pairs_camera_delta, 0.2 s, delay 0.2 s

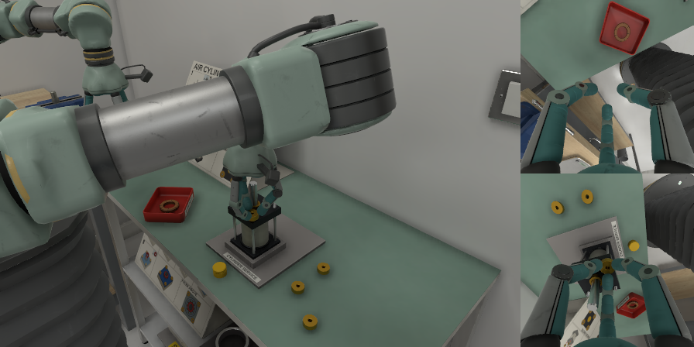R -16 67 728, 3 86 50, -100 -2 8, 18, tips 0 -17 146, 15 8 147, -14 9 146. L -338 -107 890, 2 87 50, 70 34 -63, 34, tips 0 25 146, 21 -13 147, -22 -13 147. Base. Camera 566, -3 -86 -50

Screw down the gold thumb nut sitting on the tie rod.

R: position x=+0 y=-4 z=-3 rotation rx=-1.1 ry=-31.0 rz=-17.9 grip=-1 thumb thumb_x=+0 thumb_y=+0 thumb_z=+0 index index_x=-1 index_y=+1 index_z=+0 middle middle_x=+0 middle_y=+0 middle_z=+0 | L: position x=+0 y=+0 z=+0 thumb thumb_x=+0 thumb_y=+0 thumb_z=+1 index index_x=+0 index_y=+0 index_z=+0 middle middle_x=+0 middle_y=+0 middle_z=+0 | base forward=+0 left=+0 turn_left=+0.0
